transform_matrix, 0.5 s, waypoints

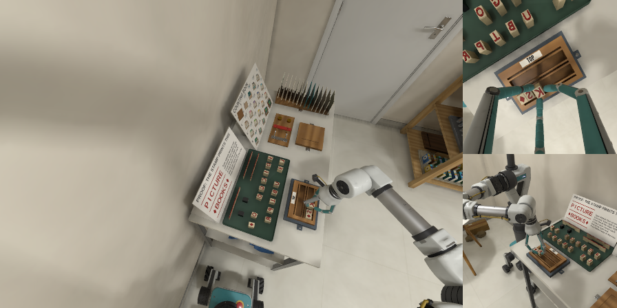R 546 -286 69, 9 9 -99, 37 -93 -5, 25, tips 0 -21 199, 14 8 198, -18 10 199. Camera 188 5 935, 53 12 -84, 20 -98 -1
matrix: 0.926 0.368 0.086 0.546 0.361 -0.929 0.088 -0.286 0.112 -0.050 -0.992 0.069; gripper: 0.025; thumb: 0.000 -0.021 0.199; index: 0.014 0.008 0.198; middle: -0.018 0.010 0.199

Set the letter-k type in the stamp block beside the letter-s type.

matrix: 0.933 0.352 0.077 0.542 0.345 -0.934 0.089 -0.286 0.104 -0.057 -0.993 0.063; gripper: 0.010; thumb: 0.000 -0.019 0.198; index: 0.015 0.008 0.198; middle: -0.014 0.007 0.198
